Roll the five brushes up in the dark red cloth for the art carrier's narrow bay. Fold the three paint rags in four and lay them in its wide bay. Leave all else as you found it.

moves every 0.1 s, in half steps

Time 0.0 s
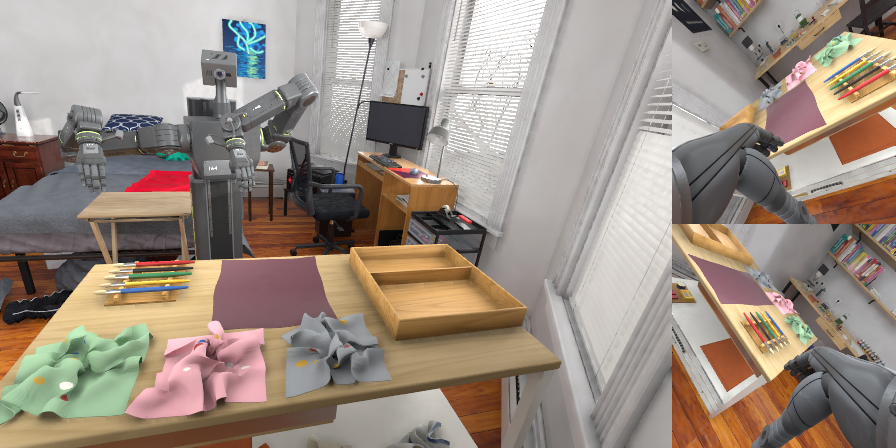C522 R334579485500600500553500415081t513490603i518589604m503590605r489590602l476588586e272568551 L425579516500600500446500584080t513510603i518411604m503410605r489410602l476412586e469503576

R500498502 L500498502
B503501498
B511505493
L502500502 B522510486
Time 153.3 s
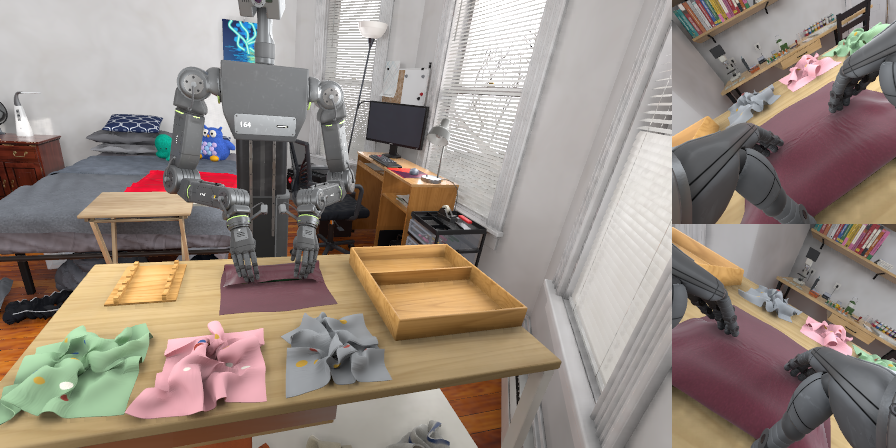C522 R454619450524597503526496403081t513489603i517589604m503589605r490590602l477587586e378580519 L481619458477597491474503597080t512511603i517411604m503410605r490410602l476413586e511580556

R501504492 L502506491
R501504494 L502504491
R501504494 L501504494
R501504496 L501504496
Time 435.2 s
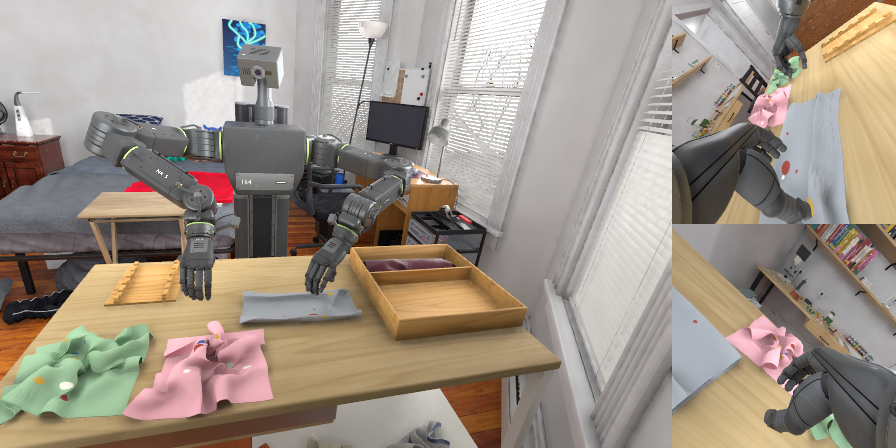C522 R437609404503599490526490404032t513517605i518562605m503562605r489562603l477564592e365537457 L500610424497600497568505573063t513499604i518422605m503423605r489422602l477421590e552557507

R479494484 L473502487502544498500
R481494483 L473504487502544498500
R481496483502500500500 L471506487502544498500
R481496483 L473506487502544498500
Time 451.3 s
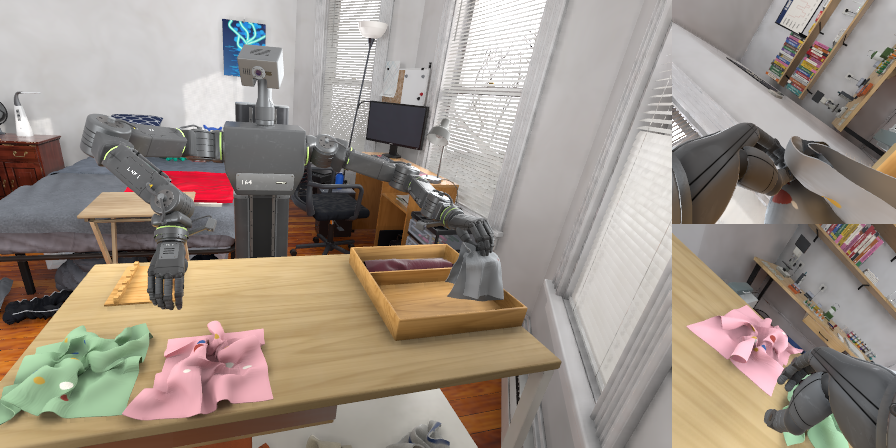C522 R428607393502600494526493404032t513517605i518562605m503562605r489562603l477564592e361539459 L597584430540566437484573567000t514463603i519451606m508452606r489459602l477458592e568569548

L513502504495492497500
hold
hold
hold
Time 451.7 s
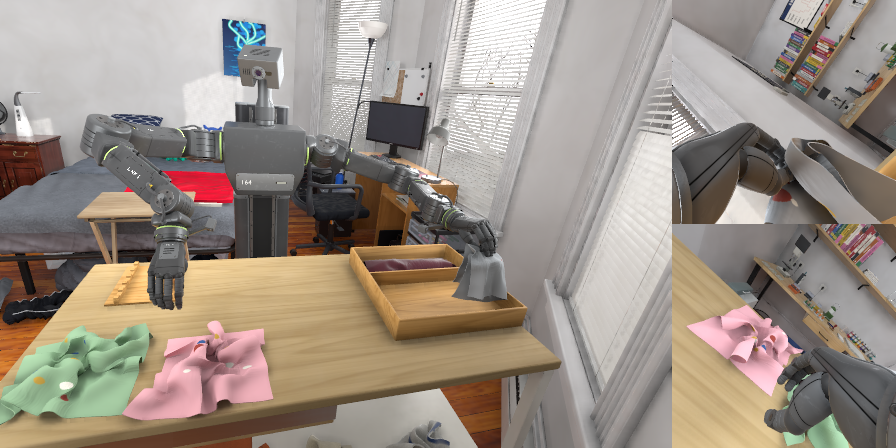C522 R428607393502600494526493404032t513517605i518562605m503562605r489562603l477564592e361539459 L599584430543565437483574565000t514463603i519451606m508452606r489459602l477458592e567570548

hold
hold
hold
L496498501
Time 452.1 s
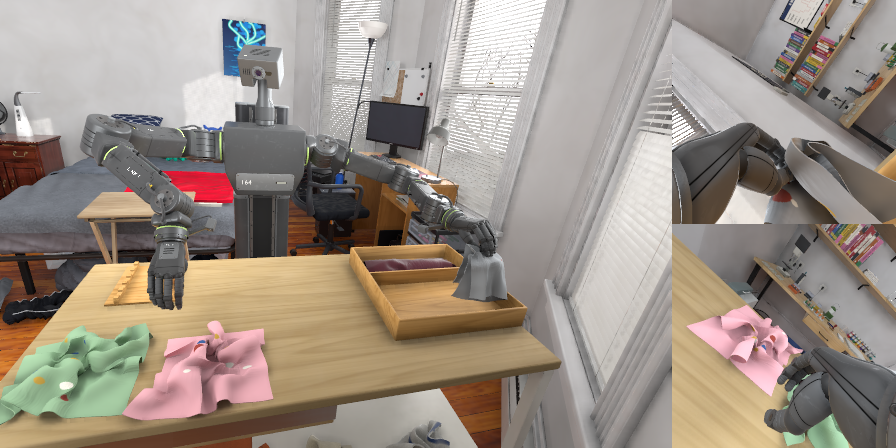C522 R428607393502600494526493404032t513517605i518562605m503562605r489562603l477564592e361539459 L599584430543565437483574565000t514463603i519451606m508452606r489459602l477458592e567570548

hold
L496496501
hold
hold
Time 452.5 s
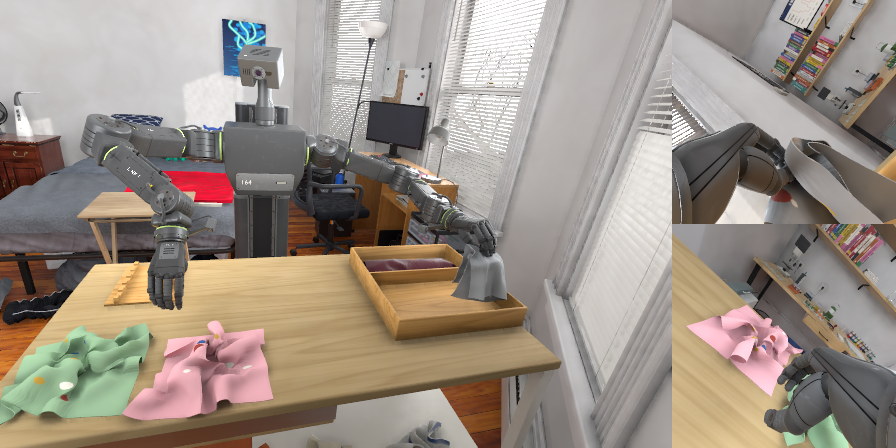C522 R428607393502600494526493404032t513517605i518562605m503562605r489562603l477564592e361539459 L599584430543565437483574565000t514463603i519451606m508452606r489459602l477458592e567570548

hold
hold
hold
hold
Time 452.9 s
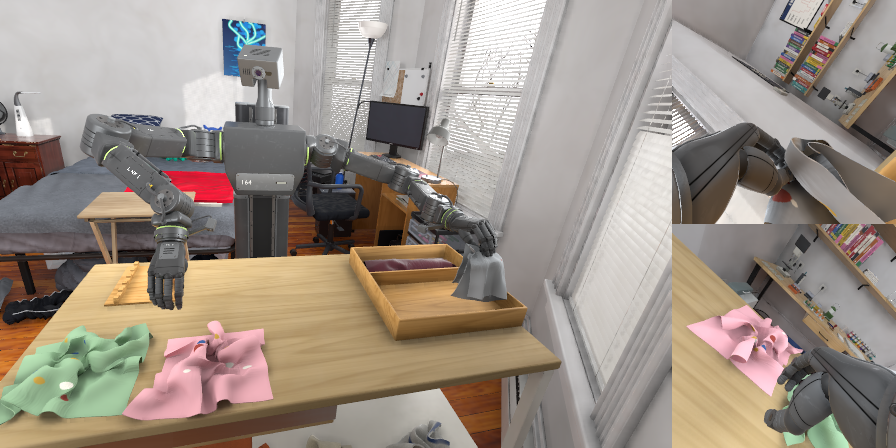C522 R428607393502600494526493404032t513517605i518562605m503562605r489562603l477564592e361539459 L599584430543565437483574565000t514463603i519451606m508452606r489459602l477458592e567570548

hold
hold
hold
hold
